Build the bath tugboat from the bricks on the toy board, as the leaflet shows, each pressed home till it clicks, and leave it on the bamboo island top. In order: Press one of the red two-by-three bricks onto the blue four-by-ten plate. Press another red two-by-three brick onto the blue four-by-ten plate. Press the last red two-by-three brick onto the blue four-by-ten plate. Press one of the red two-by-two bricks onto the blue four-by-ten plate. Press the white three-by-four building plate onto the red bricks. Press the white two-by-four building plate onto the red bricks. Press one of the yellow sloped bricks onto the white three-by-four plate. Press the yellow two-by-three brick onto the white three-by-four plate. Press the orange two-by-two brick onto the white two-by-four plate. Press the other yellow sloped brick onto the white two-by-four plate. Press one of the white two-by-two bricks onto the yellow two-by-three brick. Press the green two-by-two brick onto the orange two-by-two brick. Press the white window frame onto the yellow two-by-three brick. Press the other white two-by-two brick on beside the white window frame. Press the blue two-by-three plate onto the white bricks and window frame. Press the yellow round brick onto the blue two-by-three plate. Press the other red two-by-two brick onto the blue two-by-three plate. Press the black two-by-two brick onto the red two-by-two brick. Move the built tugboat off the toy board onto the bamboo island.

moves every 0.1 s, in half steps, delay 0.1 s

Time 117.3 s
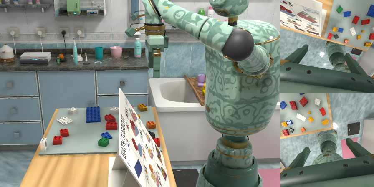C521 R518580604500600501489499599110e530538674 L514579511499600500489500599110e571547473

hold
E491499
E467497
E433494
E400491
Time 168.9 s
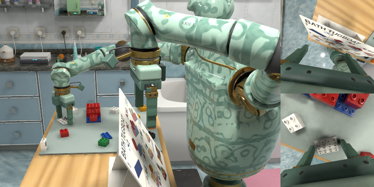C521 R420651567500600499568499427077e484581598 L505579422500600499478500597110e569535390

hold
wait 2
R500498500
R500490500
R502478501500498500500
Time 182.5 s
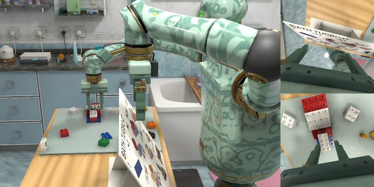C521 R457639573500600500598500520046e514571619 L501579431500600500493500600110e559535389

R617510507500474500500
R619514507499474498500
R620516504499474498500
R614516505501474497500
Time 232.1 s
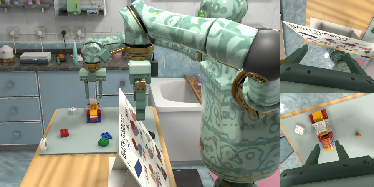C521 R454629574500600500600500502045e512566615 L502579431500600499493501600110e559535389

R528522396498522501500
R528528396498520501500
R530530395497520499500
R528530396499522498500
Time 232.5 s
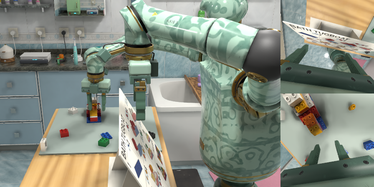C521 R460635551500600500599500486045e506570605 L501579432500600499493501600110e559535389

R528530396500522500500
R529530398498520501500
R530528395498520501500
R528522400498520501500
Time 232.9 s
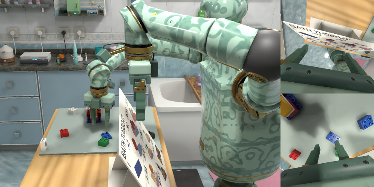C521 R465641529500600500596500470045e501575590 L501579432500600499493501600110e559535389

R523516422498516501500
R512508453498510501500
R506504480
hold
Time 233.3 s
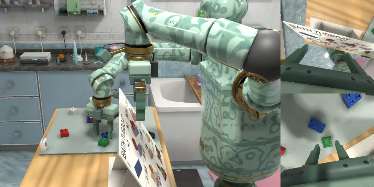C521 R469644517500600500593500462045e499577582 L501579431500600499493500600110e559535389

R502500499500500500500
hold
hold
R500510504
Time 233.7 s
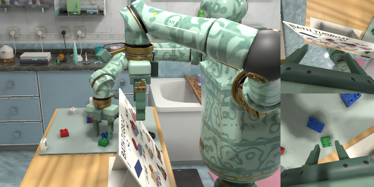C521 R469644517500600500593500462045e499577581 L501579431500600500493500600110e559535389

R501520506
R501524506
R501520502
R500512500
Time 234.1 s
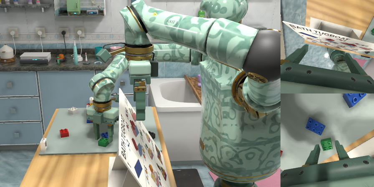C521 R469648518500600500593500462045e499580582 L501579431500600500493500600110e559535389

R502506499500498500474
R503504501
R503502501500500500500
hold
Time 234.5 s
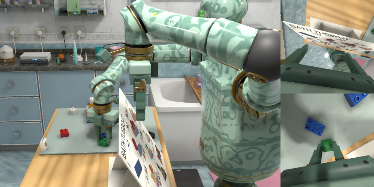C521 R469649518500600500593500463030e499581582 L502579431500600500493500600110e559535389

R500496500
R500478500
R499460503
R495452518500496500500
R489458540500490500500
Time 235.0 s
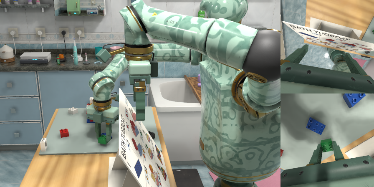C521 R468644518500600500593500463030e499576583 L501579431500600500493500600110e559535389

R479464572500482500500
R470468601500474500500
R466472616500470500500
R466476616502470499500
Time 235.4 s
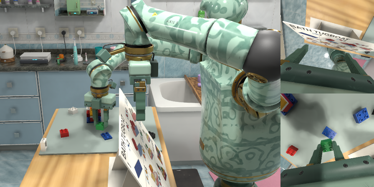C521 R463636535500600499598500478030e503571597 L501579432500600500493500600110e559535389

R465478618502470499500
R467482617502470499500
R467488617503472501500
R468492610503472501500
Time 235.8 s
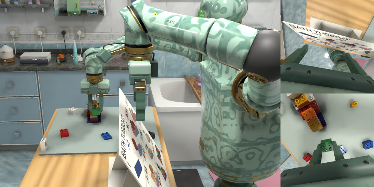C521 R456632560500600500600500500030e509568610 L501579431500600500493500600110e559535389

R474496586502478499500
R487502554500486500500
R493508525
R499512507
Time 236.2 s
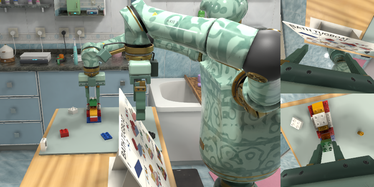C521 R451632576500600500599500514030e512568614 L501579432500600500493500600110e559535389

hold
R502502499
hold
hold
R500504500
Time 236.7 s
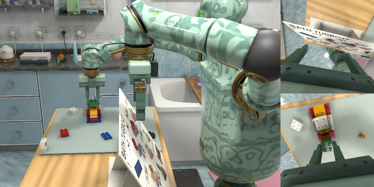C521 R451634576500600500599500514030e512568614 L502579432500600500493500600110e559535389

R500510500500498500500
R502510499
R502508499
R503514501
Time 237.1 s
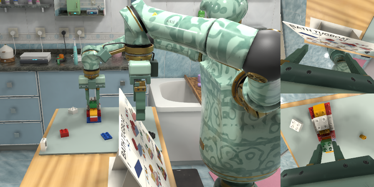C521 R451636576500600500599500515030e511569614 L501579432500600500493500600110e559535389

R503520501
R501524502
R501524502
hold
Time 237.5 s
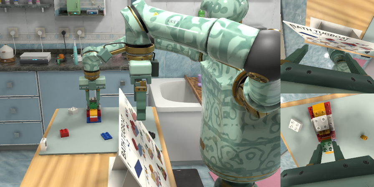C521 R451637576500600499599500515030e511570614 L502579431500600500493500600110e559535389

hold
R503512501
R503502501502500499511
R502500499
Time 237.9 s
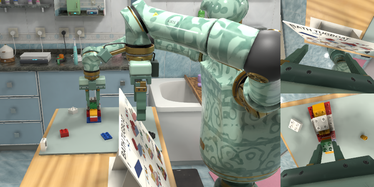C521 R451637576500600500599500515030e511570614 L501579431500600500493500600110e559535389

hold
hold
R501492502
R501464502
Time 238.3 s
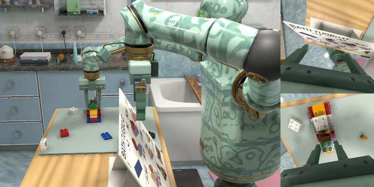C521 R451636576500600500599500515041e511569614 L502579431500600500493500600110e559535389

R500434500
R499426498
R500440500
R500466500
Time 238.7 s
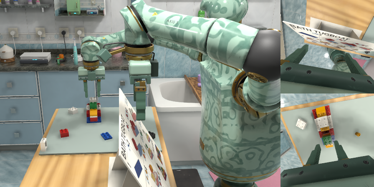C521 R451623576500600500599500515041e512563614 L502579431500600500493500600110e559535389

hold
R500498500
hold
B500500501
B502501509
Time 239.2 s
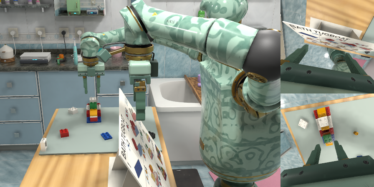C521 R451621576500600500599500515041e512562614 L502579431500600500493500600110e559535389

B505502525
B509503542
B512505555
B513506563
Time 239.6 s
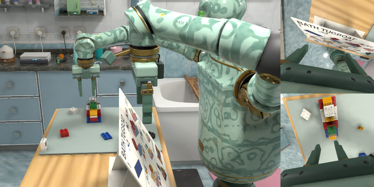C521 R445621565500600500598500522041e503562607 L505579424500600499486501599110e566535386

B514506565
B513505561
B511504553
B508503539
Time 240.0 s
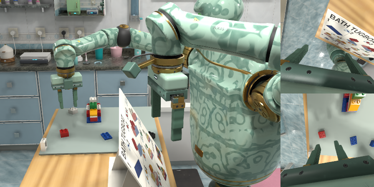C521 R431621529500600500591500541041e478562580 L519579403500600500466500594110e588535378

B504502521
hold
hold
hold
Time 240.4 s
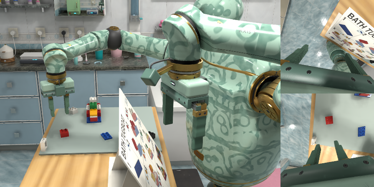C521 R429621519500600500589500546041e475562575 L524579399500600500461500592110e592535378

hold
hold
hold
R500500500500498500504
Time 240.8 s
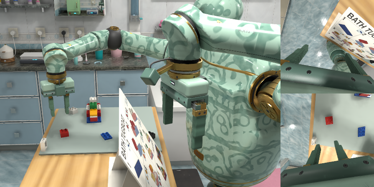C521 R429621519500600500589500546041e475562575 L524579399500600500461500592110e592535378

R496508498500490500500
R491516493500480500500
R483524487500460500500
R476530482500444500500
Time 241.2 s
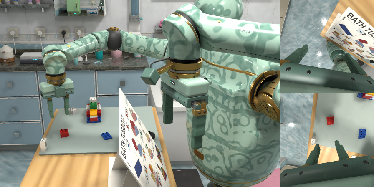C521 R428624518500600500583500556045e474563572 L524579399500600499461500592110e592535378

R474534480500438500500
R472536480500436500500
R472536480500434500500
R472534480500434500500
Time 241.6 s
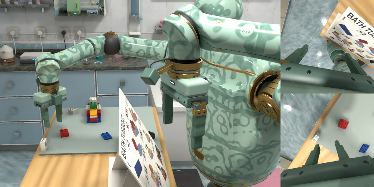C521 R422631514501600500549500587045e472568563 L524579399500600499461501592110e592535378

R472530480500436502500
R474526480500438502500
R481518486500452500500
R487512491500470500500
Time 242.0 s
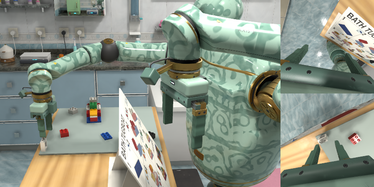C521 R416638510500600500505500600045e471572553 L524579399500600499461501592110e592535378

R494504497500486502500
hold
hold
R498502496
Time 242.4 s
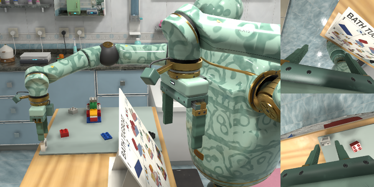C521 R414639509500600500495500600045e471573552 L524579399500600499461500592110e592535378

R495506490500502500500
R497512492
R500518498
R502522502
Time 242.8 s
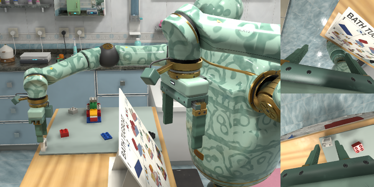C521 R414641508500600500496500600045e471575549 L524579399500600500461500592110e592535378

R502524502
R500516500
R500508498500500500474
hold
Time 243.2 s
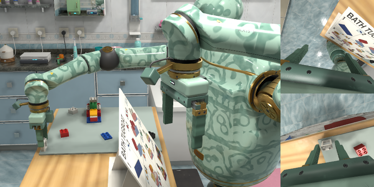C521 R413645508500600500496500600041e472577549 L524579399500600499461500592110e592535378

hold
hold
R502500502
R502490502
R502480504500502500500
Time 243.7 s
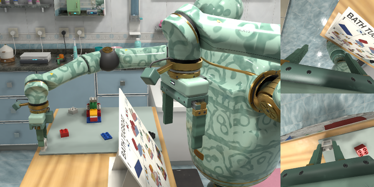C521 R414645508500600500496500600031e472577549 L524579399500600499461500592110e592535378

R508470517498508500500
R515468537498518500500
R530466570500536500500
R544466597500552500500
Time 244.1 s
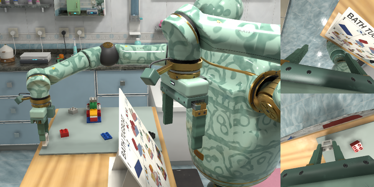C521 R416639513499600500506500600031e472571562 L524579399500600500461500592110e592535378

R550464610500558500500
R552464612500558498500
R552466610500558496500
R552468612500560498500
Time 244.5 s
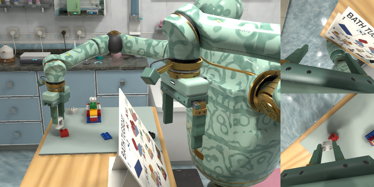C521 R427632536499600500547501588031e480566589 L524579399500600500461500592110e592535378

R550470612500560498500
R552472614500560498500
R552474614502558498500
R552480612502558498500
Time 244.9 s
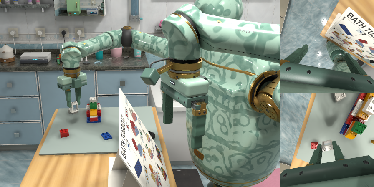C521 R437626560499600499580501560031e494567610 L524579399500600500461500592110e592535378

R550486610502558498500
R549492608502558498500
R539498585502544498500
R527504554502528498500
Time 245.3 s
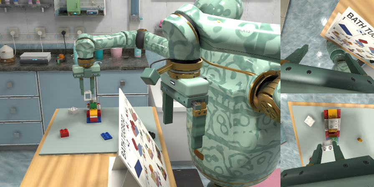C521 R448624582499600499597501523031e510574623 L524579399500600500461500592110e592535378

R510510525502514500500
R503512508
R502508502
hold
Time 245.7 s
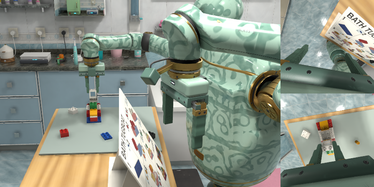C521 R450626587500600500599500514031e512576624 L524579399500600500461500592110e592535378

hold
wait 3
R498500500
hold
hold
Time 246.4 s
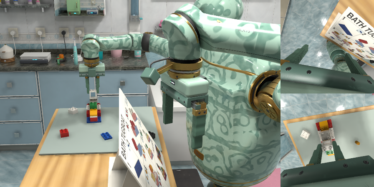C521 R450626587500600500599500514031e512575624 L524579399500600499461500592110e592535378

hold
R499500494502500498500
R501504488504500498500
R501516490504500498500
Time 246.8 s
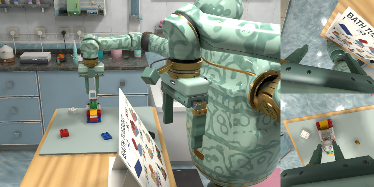C521 R449627586501600502599499514031e510575623 L524579399500600499461501592110e592535378

R500526496
R500524502
R500514504
R500508502
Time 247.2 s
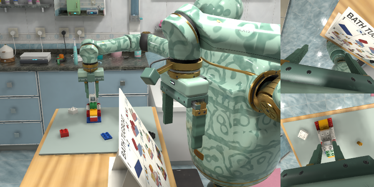C521 R449631586501600502599498514031e510575623 L524579399500600499461501592110e592535378

R502508500
R502510500
R500514502
R500518502
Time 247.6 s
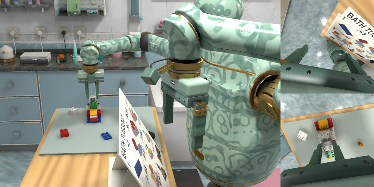C521 R449632586501600502599499514031e510575623 L524579399500600499461500592110e592535378

R500522502
hold
hold
R502510502
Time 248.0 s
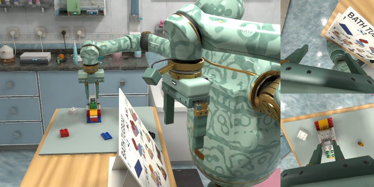C521 R449632586501600503599499514031e509575623 L524579399500600500461500592110e592535378

R502500500
hold
R500498498
R500498500
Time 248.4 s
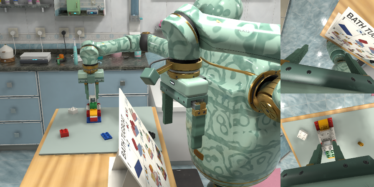C521 R449632585501600502599498514031e510575623 L524579399500600499461500592110e592535378

R498500502
R500500504
R504500504
R504500500
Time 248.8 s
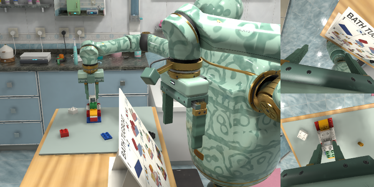C521 R449632586501600502599498514031e510575623 L524579399500600499461500592110e592535378

R504500498500502500500
R502500498
R500504498
R500508500
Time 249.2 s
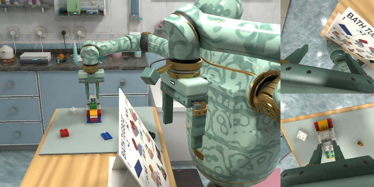C521 R450632586501600503599498513031e510575623 L524579399500600499461500592110e592535378

R500512500
R500514500
R500514500
hold
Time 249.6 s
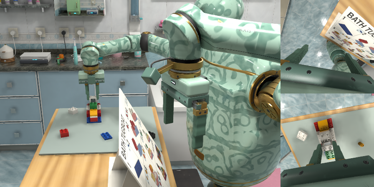C521 R450633586501600503599499513031e510575623 L524579399500600499461500592110e592535378

hold
R500522500
R500530500
R500532500
hold
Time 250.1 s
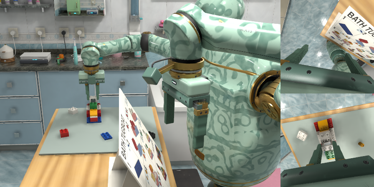C521 R450633586500600503599499513031e510575623 L525579399500600500461500592110e592535378

hold
hold
R500512500500498498500
R500502500500498498510
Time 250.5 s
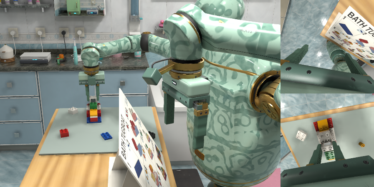C521 R450634585501600502599499514031e510576623 L525579399500600500461500592110e592535378

R500500498500498498507
hold
R502498500
hold
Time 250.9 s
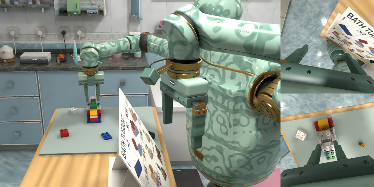C521 R450634585502600502599498515038e509576623 L524579399500600499461500592110e592535378

R500496502
R500492500500500500482
hold
hold
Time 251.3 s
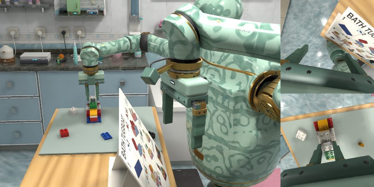C521 R450633585501600502599498515030e510575623 L524579399500600499461501592110e592535378

hold
hold
R500504500
R500510500
R502512500
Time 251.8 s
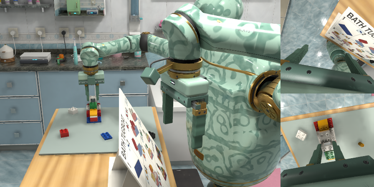C521 R450634585501600502599498515031e510575623 L524579399500600499461500592110e592535378

R502514502
R500516502
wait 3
R500508500
R500502500500500498511
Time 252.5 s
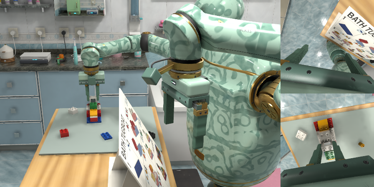C521 R450634585501600502599499515031e510576623 L524579399500600500461500592110e592535378

R500500500
hold
hold
R502494500
